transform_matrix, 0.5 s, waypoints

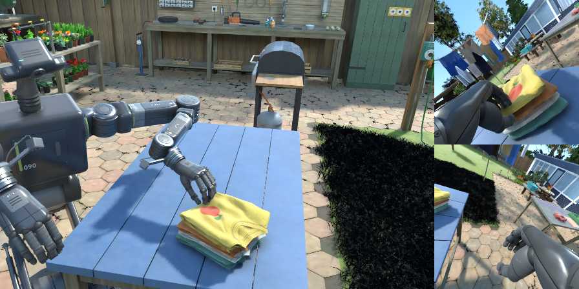R 611 -87 211, 0 18 -98, 96 28 5, 36, tips 15 22 124, 21 72 125, 4 72 125, -12 73 121, -27 74 109. L 482 368 83, 47 14 -87, -83 -26 -49, 19, tips 15 -29 125, 21 -63 126, 4 -64 125, -13 -65 122, -27 -67 110. Base. Camera 1277 -154 708, -74 53 -42, 58 82 2
right matrix: -0.283 0.959 -0.003 0.611 0.944 0.279 0.179 -0.087 0.172 0.048 -0.984 0.211; gripper: 0.036; thumb: 0.015 0.022 0.124; index: 0.021 0.072 0.125; middle: 0.004 0.072 0.125; ring: -0.012 0.073 0.121; little: -0.027 0.074 0.109
left matrix: 0.295 -0.834 0.466 0.482 -0.956 -0.257 0.143 0.368 0.000 -0.487 -0.873 0.083; gripper: 0.019; thumb: 0.015 -0.029 0.125; index: 0.021 -0.063 0.126; middle: 0.004 -0.064 0.125; ring: -0.013 -0.065 0.122; little: -0.027 -0.067 0.110
base: 0.000 0.000 0.000

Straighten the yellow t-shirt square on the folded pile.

right matrix: -0.283 0.959 -0.003 0.611 0.943 0.279 0.180 -0.087 0.173 0.048 -0.984 0.212; ring: -0.013 0.072 0.122
left matrix: 0.289 -0.788 0.544 0.486 -0.957 -0.237 0.165 0.369 -0.001 -0.569 -0.823 0.082; gripper: 0.003; thumb: 0.015 -0.040 0.123; index: 0.021 -0.055 0.124; middle: 0.004 -0.057 0.124; ring: -0.013 -0.052 0.122; little: -0.027 -0.054 0.109
